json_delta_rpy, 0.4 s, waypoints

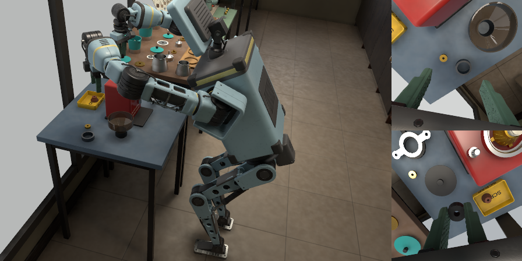R 622 -119 1030, 1 0 -100, 30 95 0, 22. L 621 168 1007, 0 0 -100, -65 76 0, 72. Base. Camera -56 1448 1837, 13 -79 -59, -97 -23 9

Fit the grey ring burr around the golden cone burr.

{"right": {"position": {"x": -46.4, "y": 100.3, "z": 31.8}, "rotation": {"roll": 0.4, "pitch": 0.1, "yaw": 25.0}, "grip": 0.00}, "left": {"position": {"x": 22.6, "y": 68.4, "z": -81.3}, "rotation": {"roll": 0.2, "pitch": 0.1, "yaw": 2.4}}, "base": {"forward": 0.1, "left": 0.1, "turn_left": 0.0}}
